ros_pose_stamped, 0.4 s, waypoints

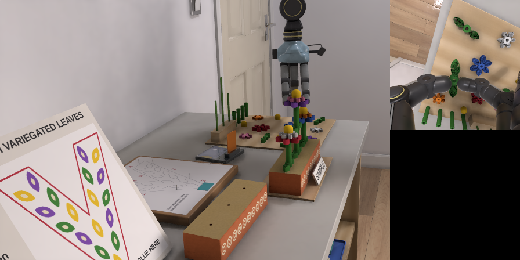R 572 -62 94, -2 5 -100, -34 94 5, 8, tips 0 -18 158, 30 112 168, 0 14 160, -30 107 170. Camera 167 1375 442, 46 -84 -29, -89 -46 -7
pose: {position: {x: 0.5717, y: -0.0617, z: 0.0936}, orientation: {x: 0.173, y: -0.985, z: -0.027, w: 0.004}}
gripper: {position: 0.0085}
thumb: {thumb_x: 0.0000, thumb_y: -0.0179, thumb_z: 0.1580}
index: {index_x: 0.0303, index_y: 0.1120, index_z: 0.1675}
middle: {middle_x: 0.0000, middle_y: 0.0139, middle_z: 0.1602}
ring: {ring_x: -0.0303, ring_y: 0.1071, ring_z: 0.1700}

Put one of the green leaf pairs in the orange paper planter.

pose: {position: {x: 0.5764, y: -0.0244, z: 0.1909}, orientation: {x: 0.242, y: -0.970, z: -0.029, w: 0.010}}
gripper: {position: 0.0000}
thumb: {thumb_x: 0.0000, thumb_y: -0.0156, thumb_z: 0.1570}
index: {index_x: 0.0303, index_y: 0.1134, index_z: 0.1655}
middle: {middle_x: 0.0000, middle_y: 0.0105, middle_z: 0.1588}
ring: {ring_x: -0.0303, ring_y: 0.1051, ring_z: 0.1710}
